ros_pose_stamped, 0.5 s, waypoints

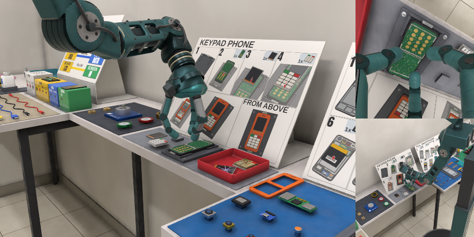R 439 -113 52, 0 -1 -100, 38 93 -1, 39, tips 0 -28 152, 24 14 152, -24 14 152. Base. Camera -263 -535 310, 81 52 -26, 53 -85 -2
pose: {position: {x: 0.4389, y: -0.1135, z: 0.0524}, orientation: {x: -0.191, y: -0.981, z: 0.007, w: 0.000}}
gripper: {position: 0.0387}
thumb: {thumb_x: 0.0000, thumb_y: -0.0277, thumb_z: 0.1523}
index: {index_x: 0.0242, index_y: 0.0139, index_z: 0.1520}
middle: {middle_x: -0.0237, middle_y: 0.0137, middle_z: 0.1522}
base: {forward: 0.0000, left: 0.0000, turn_left: 0.000}

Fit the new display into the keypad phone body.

pose: {position: {x: 0.5097, y: 0.0299, z: 0.0446}, orientation: {x: 0.088, y: -0.996, z: 0.002, w: 0.002}}
gripper: {position: 0.0392}
index: {index_x: 0.0238, index_y: 0.0140, index_z: 0.1520}
middle: {middle_x: -0.0238, middle_y: 0.0142, middle_z: 0.1523}
base: {forward: 0.0001, left: 0.0000, turn_left: 0.000}
